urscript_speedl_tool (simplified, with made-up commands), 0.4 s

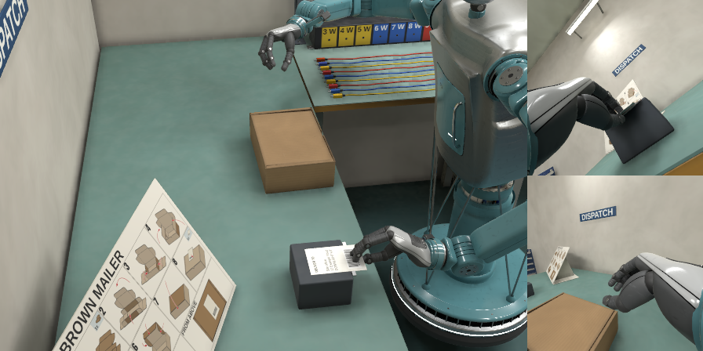R 31 787 1578, -5 60 -80, -90 -37 -22, 21, tips 15 29 124, 21 65 126, 4 65 125. L 187 917 961, -90 43 -11, 42 90 6, 2, tips 15 -40 124, 21 -57 126, 4 -57 125. Base. Camera 1753, -1 59 81, 100 1 0

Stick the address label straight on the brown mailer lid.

right: speedl(in_tool([0.000, 0.000, 0.000, 0.00, 0.00, 0.00]), a=5)
right: rq_move(200)
right: set_thumb([0.000, 0.000, 0.000])
right: set_index([0.000, 0.000, 0.000])
right: set_middle([0.000, 0.000, 0.000])
left: speedl(in_tool([0.000, -0.035, -0.011, 0.00, 0.00, 0.00]), a=5)
left: rq_move(255)
left: set_thumb([0.003, -0.024, -0.012])
left: set_index([-0.002, 0.021, -0.006])
left: set_middle([0.000, 0.011, -0.004])
set_base([0.000, 0.000, 0.000])
